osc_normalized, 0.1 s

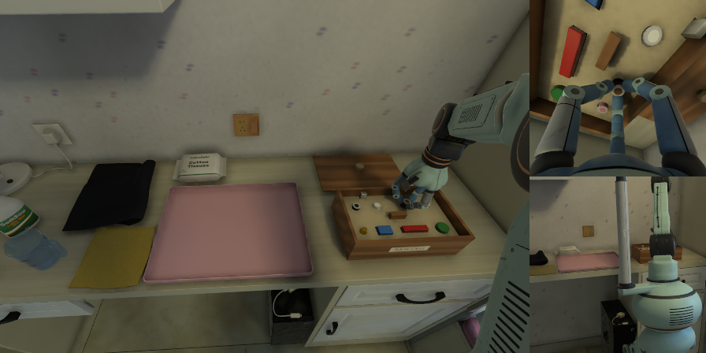R 461 -213 85, -1 0 -100, 100 -1 -1, 16, tips 0 -15 146, 14 8 146, -14 8 146. Base. Head -3 46. Camera 57 206 617, 70 -3 -72, -5 -100 0

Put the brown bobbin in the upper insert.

[0.000, 0.001, -0.019, 0.000, 0.000, 0.000, 0.99, 0.000, 0.000, 0.000, 0.000, 0.000, 0.000, 0.000, 0.000, 0.000, 0.000, 0.000, 0.000, 0.000, 0.000]
